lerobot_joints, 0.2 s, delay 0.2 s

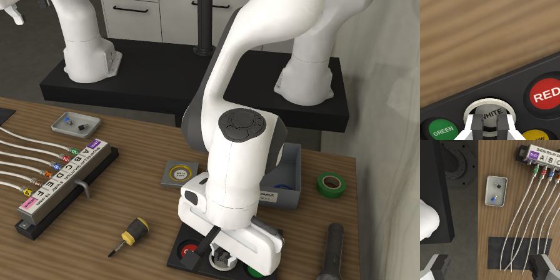R joints -32 -55 32 155 36 79 72, 366 -295 1086, 2 16 -99, 100 -5 1, 80. L joints 13 41 1 102 0 28 -16, 727 196 807, 15 -4 -99, -49 -87 -3, 13. Camera 1116 232 1423, -75 -12 -65, -17 99 1
{"right_j1.pos": -32.1, "right_j2.pos": -55.2, "right_j3.pos": 32.4, "right_j4.pos": 155.4, "right_j5.pos": 36.0, "right_j6.pos": 78.6, "right_j7.pos": 71.8, "right_grip.pos": 100, "left_j1.pos": 13.0, "left_j2.pos": 41.4, "left_j3.pos": 0.8, "left_j4.pos": 101.5, "left_j5.pos": -0.1, "left_j6.pos": 28.2, "left_j7.pos": -15.7, "left_grip.pos": 17}

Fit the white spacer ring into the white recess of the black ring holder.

{"right_j1.pos": -32.0, "right_j2.pos": -55.2, "right_j3.pos": 32.4, "right_j4.pos": 155.4, "right_j5.pos": 36.0, "right_j6.pos": 78.7, "right_j7.pos": 71.8, "right_grip.pos": 100, "left_j1.pos": 13.2, "left_j2.pos": 41.4, "left_j3.pos": 0.6, "left_j4.pos": 102.1, "left_j5.pos": -0.3, "left_j6.pos": 28.6, "left_j7.pos": -15.5, "left_grip.pos": 20}
